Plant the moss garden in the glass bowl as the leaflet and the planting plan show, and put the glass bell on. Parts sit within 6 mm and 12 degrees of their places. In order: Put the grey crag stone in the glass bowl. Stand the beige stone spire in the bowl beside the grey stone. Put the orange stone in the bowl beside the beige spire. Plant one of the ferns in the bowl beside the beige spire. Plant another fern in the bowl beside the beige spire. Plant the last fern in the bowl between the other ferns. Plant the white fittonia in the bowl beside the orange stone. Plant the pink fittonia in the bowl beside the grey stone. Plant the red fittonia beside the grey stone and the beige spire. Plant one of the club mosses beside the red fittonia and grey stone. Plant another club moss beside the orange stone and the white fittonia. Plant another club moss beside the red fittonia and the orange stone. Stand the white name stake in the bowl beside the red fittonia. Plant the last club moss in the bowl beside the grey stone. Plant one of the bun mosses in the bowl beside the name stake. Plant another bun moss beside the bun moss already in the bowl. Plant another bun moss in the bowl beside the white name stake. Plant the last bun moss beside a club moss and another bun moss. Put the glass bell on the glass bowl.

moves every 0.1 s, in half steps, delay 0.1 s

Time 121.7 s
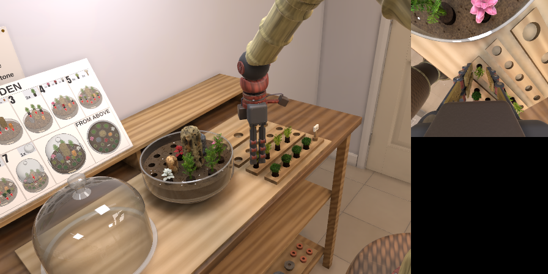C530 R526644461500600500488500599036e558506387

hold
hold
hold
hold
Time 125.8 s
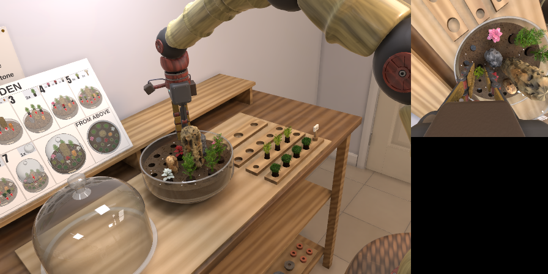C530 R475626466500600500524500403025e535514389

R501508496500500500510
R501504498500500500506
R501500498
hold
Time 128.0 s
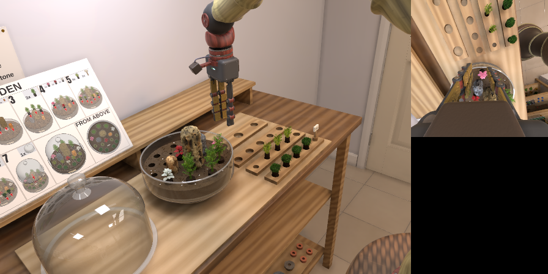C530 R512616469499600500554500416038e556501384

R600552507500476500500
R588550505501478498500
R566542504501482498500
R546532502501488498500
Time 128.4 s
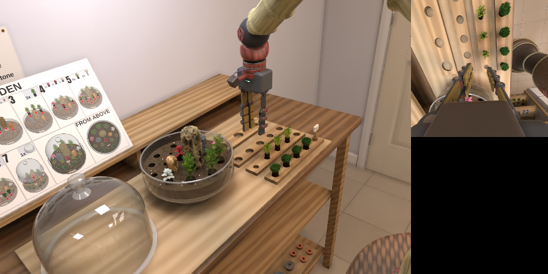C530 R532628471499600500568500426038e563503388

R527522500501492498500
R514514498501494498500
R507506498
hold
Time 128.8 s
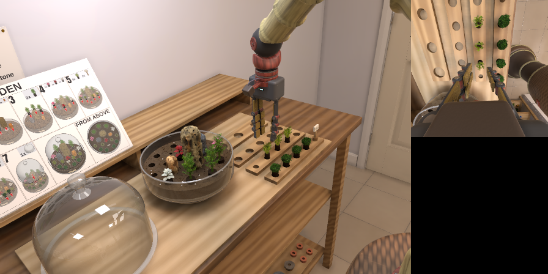C530 R537633472500600500572500430038e564504389

hold
hold
R502510497
R502524497
R502536497
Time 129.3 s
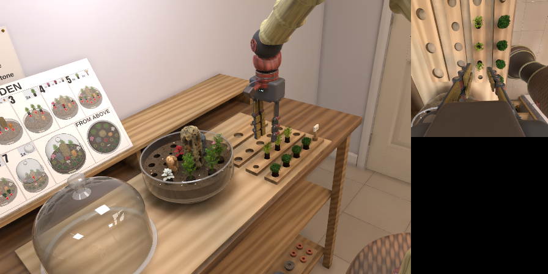C530 R537634472500600500572500430038e564504389

R501536498
R500530497
R500520497500500500481
R501510496
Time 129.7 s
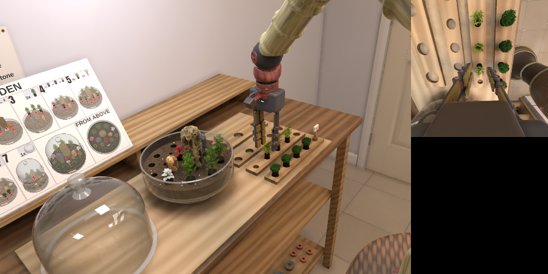C530 R537643472500600500572500430038e563508393

hold
R502496497
hold
hold
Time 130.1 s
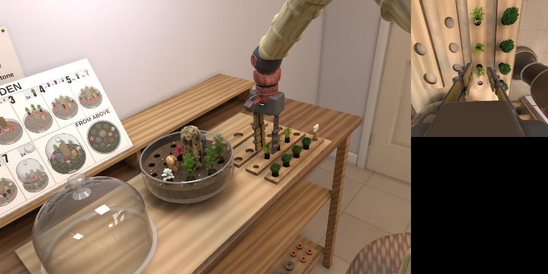C530 R537644472500600500572500430032e563509393

hold
hold
R500494497
R500482497502500501493
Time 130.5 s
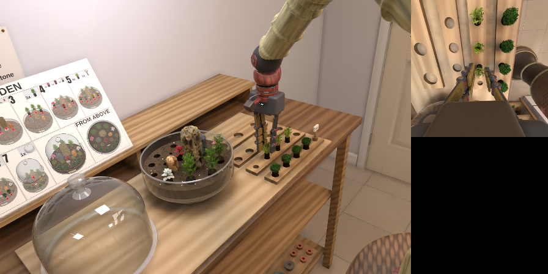C530 R537644472500600500572500430025e562509393

R500466497502498501504
R495450494500484500500
R484438488500468500500
R465424484500448500500
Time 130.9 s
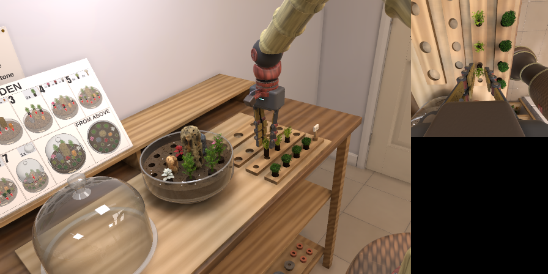C530 R536637471500600500577500436025e563504389

R448416476500434500500
R435414470498428499500
R431416469498426499500
R428420469499426502500
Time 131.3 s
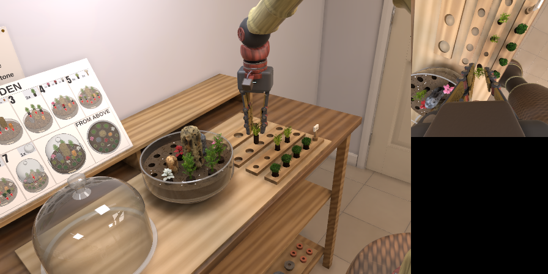C530 R524620466501600500598500479025e560498381

R428422469499426502500
R426424465499424502500
R423426466499424502500
R422432465499424502500
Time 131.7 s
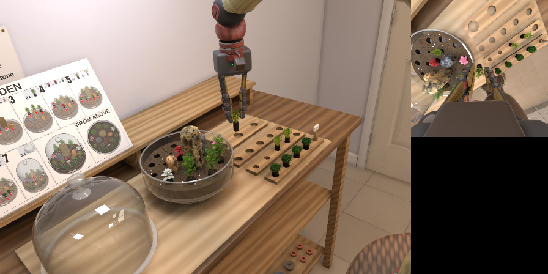C530 R509604460500600500594500533025e556494374

R420436463500422500500
R419442462500420500500
R417446464499418502500
R416454463499418502500
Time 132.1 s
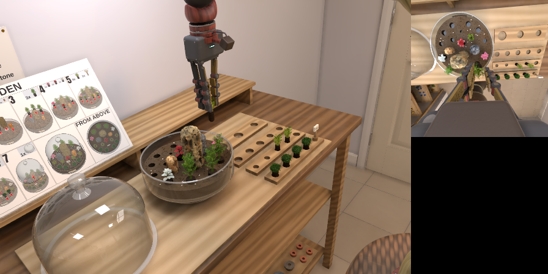C530 R491591453500600501561499580025e550493371

R416460463499416502500
R414474461500414500500
R414490461499412502500
R419512462499414502500
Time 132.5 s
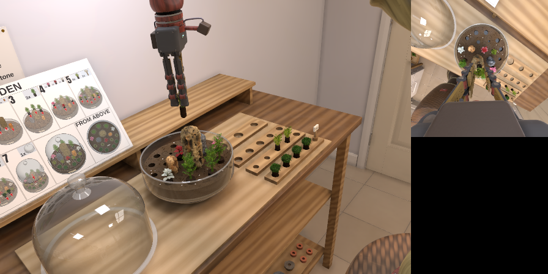C530 R473585446501600500502500600025e542496370

R423536466500418503500
R435564470500426503500
R449586475500436503500
R466596482500452503500
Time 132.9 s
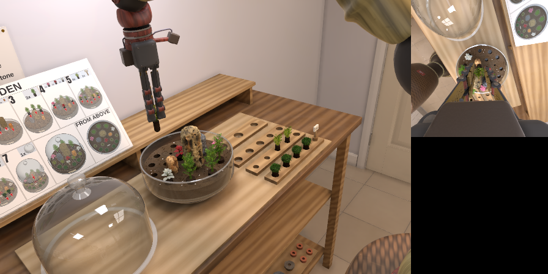C530 R458592440501600500452501588025e534500371

R481594489500468503500
R494576495500482503500
R500556497502490501500
R501536498502494501500
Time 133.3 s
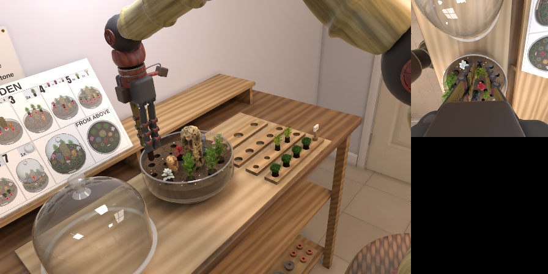C530 R452613438500600500430500572025e528507374

R502526497500496500500
R502512497
hold
hold
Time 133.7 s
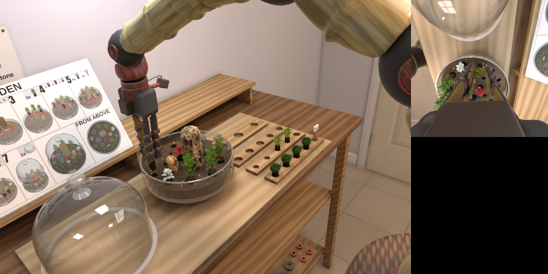C530 R452619437500600500428500570025e527509374

hold
R501508498
R501522498
R501528498502500501500
R501526498
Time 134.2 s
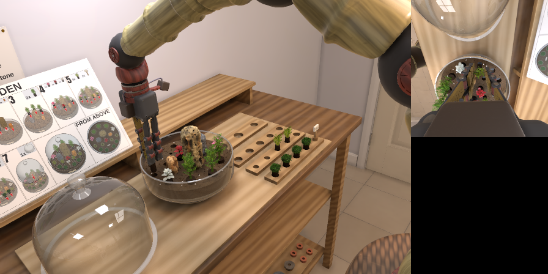C530 R452622437500600500428500570025e526510375

R504520498
R504514498
R501510498
R501508498500500500510
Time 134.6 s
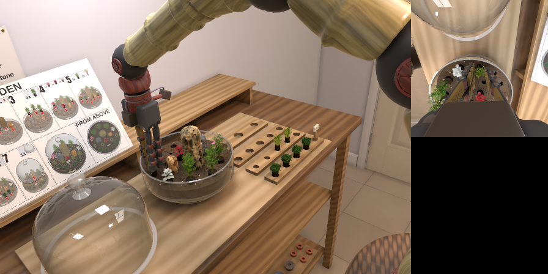C530 R453626438500600500428500570025e526511375

R501504498500500500506
hold
hold
hold
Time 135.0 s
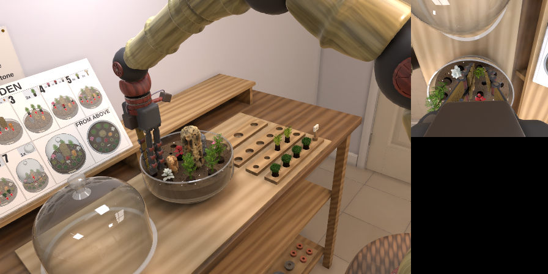C530 R453628438500600500428500570026e525512376

hold
hold
hold
R501484498
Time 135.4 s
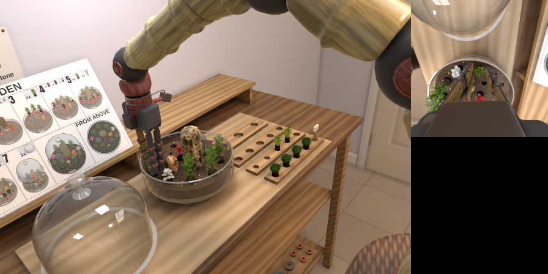C530 R453628438500600500428500570031e525512376

R501466498
R501438498
R507416498500498500500
R519402504500496500500
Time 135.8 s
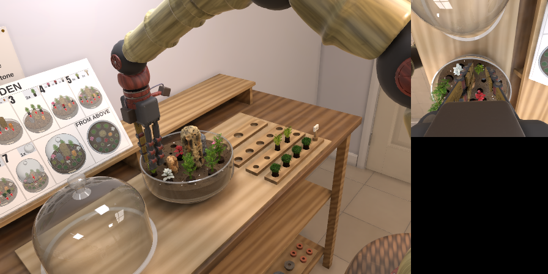C530 R452619438500600501428499570031e528508374

R535400513498494499507
R558410526498490499500
R580430537500488500500
R595454543500486500500
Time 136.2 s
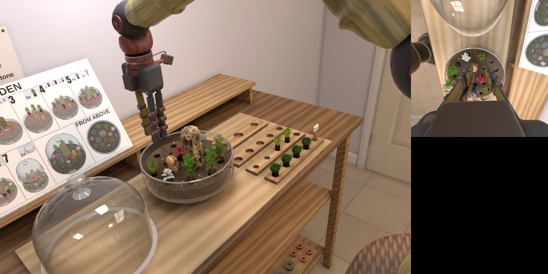C530 R461600442500600500424500565032e537500372

R602470548500486500500
R606488548498486499500
R606500548500486497500
R606510548501486498500
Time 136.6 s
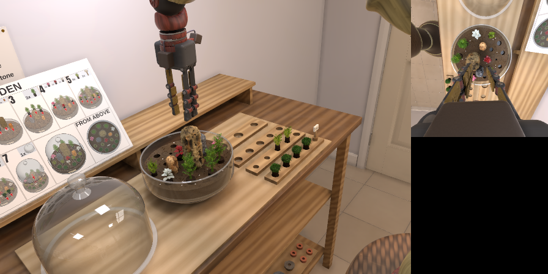C530 R483596452499600500418499557038e548496373

R606516548501486498500
R606522546501486498500
R604528544501486498500
R601534545501486498500
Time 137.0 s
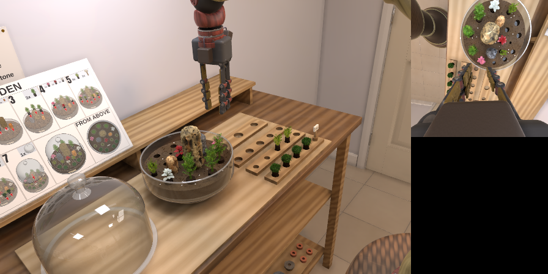C530 R505600463499600500412500548038e556496377

R598540545501486498500
R597546544501488498500
R596550541501488498500
R592556541501488498500
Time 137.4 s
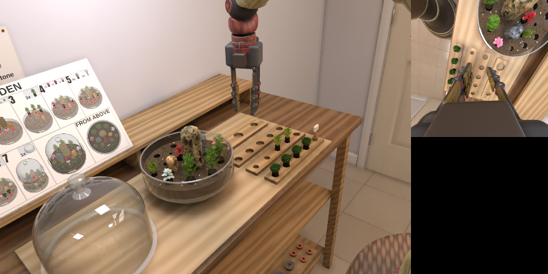C530 R526610473499600499408500539038e563499384

R585562536501488498500
R572566531503488500500
R557564524503490500500
R538552516501494498500
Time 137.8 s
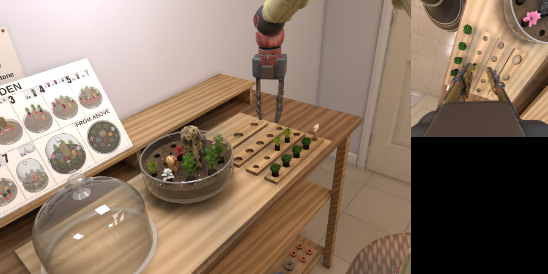C530 R543623480499600499405500531038e568504392

R522542507501496498500
R509528502
R504520498
hold
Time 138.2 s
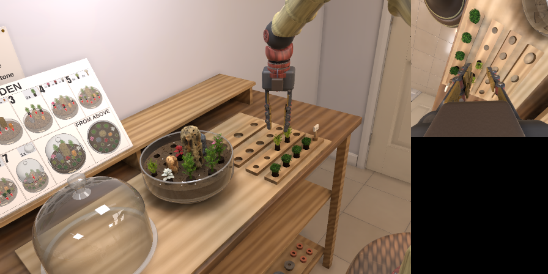C530 R547632482500600499404500528038e568507395

R501500498
hold
hold
R502510497500498500500
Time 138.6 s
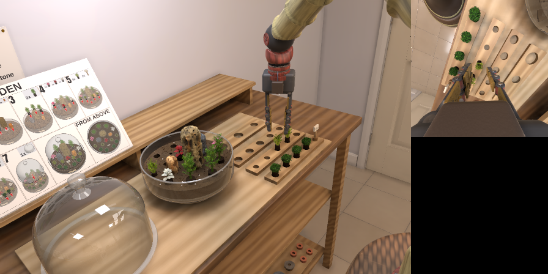C530 R547633483500600500404500528038e568508396

R502524497
R502536497
R501536498
R501532496502500501500
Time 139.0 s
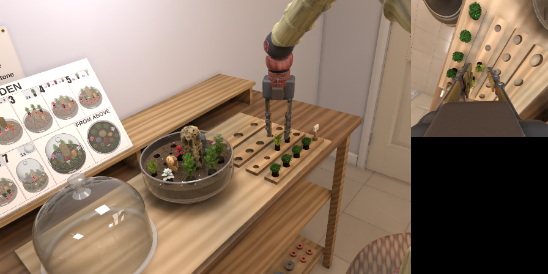C530 R548640483500600499404500528038e567511398

R501520496502500501481
R501508496
hold
hold
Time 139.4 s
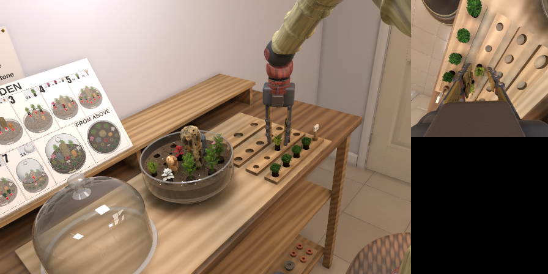C530 R547644482500600500404500528038e567512399

hold
R501496498
hold
hold
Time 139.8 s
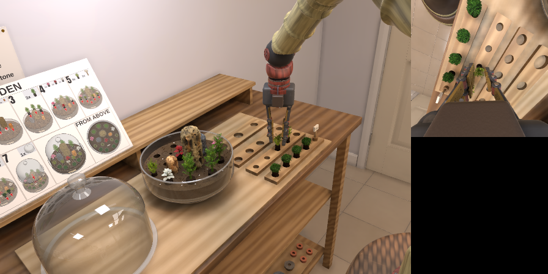C530 R547644482500600500404500528025e567512399

R502494497
R502482497
R500466497500502500500
R496440495500512500500
R487420490500526500500
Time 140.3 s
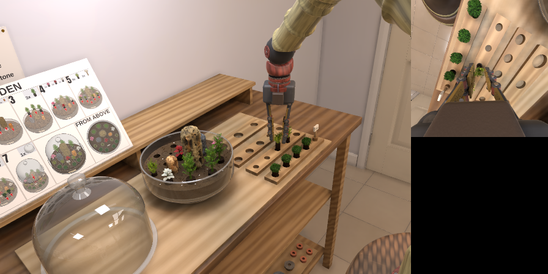C530 R547639482500600500404500529025e568509397

R469406485500544500500
R451406479498560499500
R435416474498570499500
R427428471498576499500
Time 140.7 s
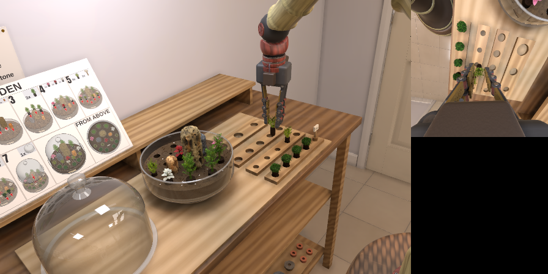C530 R540621479500600501420500561025e565502388

R422440467499580502500
R418444467499582502500
R416452465499582502500
R415458464500582500500
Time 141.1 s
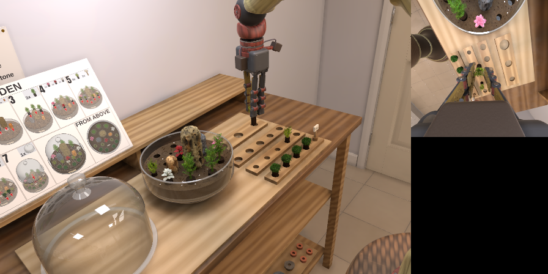C530 R523609473500600500467500595025e560498383

R412464465500582500500
R410468463499584502500
R411476462499584502500
R413480463499584502500
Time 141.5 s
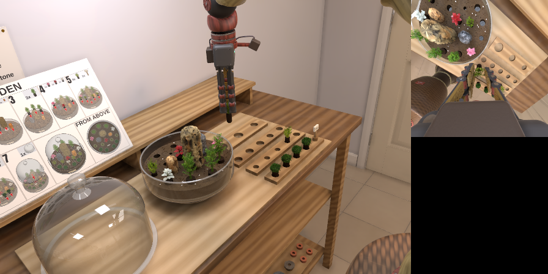C530 R503602466500600500528499596025e552498379

R412486465499586502500
R410490463499586502500
R411500462500586500500
R413508463502586501500
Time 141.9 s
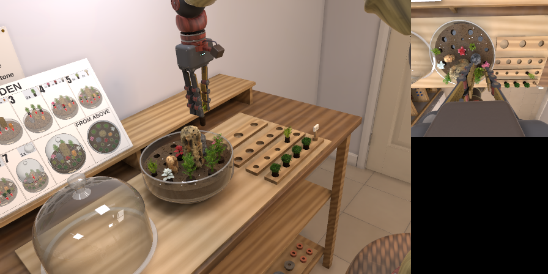C530 R487600460500600500573500568025e546500378

R416518465502586501500
R421528466500584503500
R433542470499576502500
R448552476499564502500
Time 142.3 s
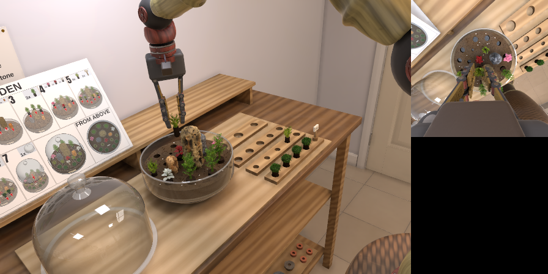C530 R466606452501600500600499505025e534506379

R468550486500546503500
R484540491502528501500
R496526495502516501500
R501520496502510501500
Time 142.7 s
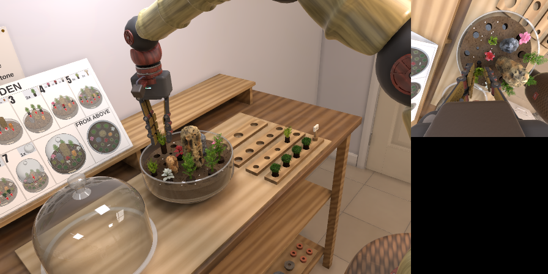C530 R460616450500600500597500475025e530510380

R502510497
hold
hold
R501508498
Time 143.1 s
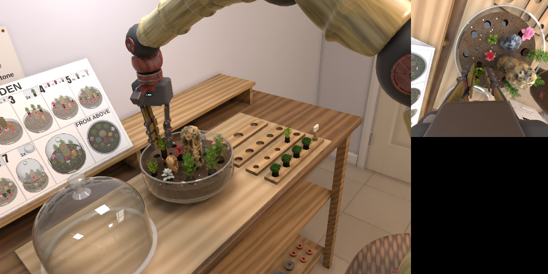C530 R460618450500600501596500472025e530510380

R501522498
R500530497498500499500
R500526497
R501520498
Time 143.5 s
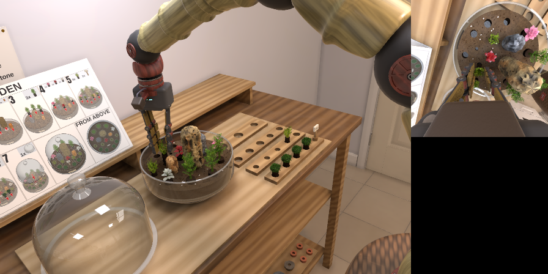C530 R460624450501600500596499472025e528513382

R502514497
R502512497500500503500
R501508496502500501510
R501504498500500500506
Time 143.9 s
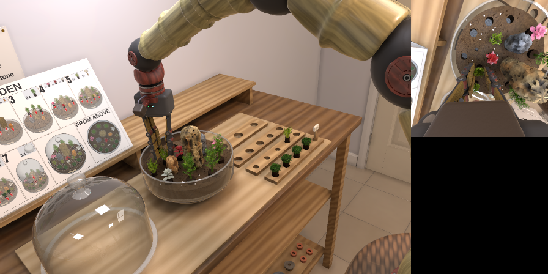C530 R460627450500600500596500472025e528514382

hold
hold
hold
hold
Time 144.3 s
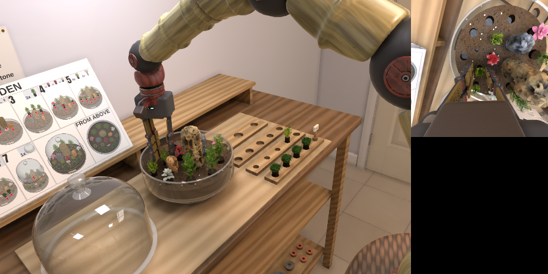C530 R460628450500600500596500472035e528514382

hold
hold
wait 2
R501496496
hold
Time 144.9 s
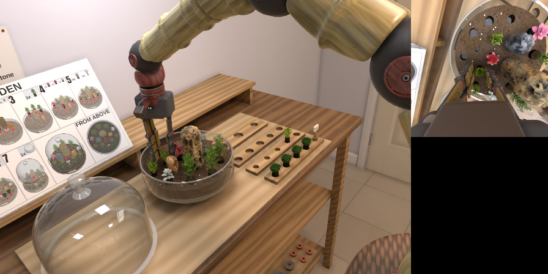C530 R460628450500600500596500472031e528514382

hold
hold
R502482497
R502464497
R501434498
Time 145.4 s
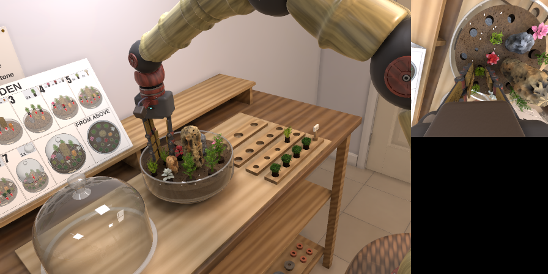C530 R460627450500600500596500472031e528514382

R504414498
R512404501502502501500
R528414506500506500489
R557430517500508500500
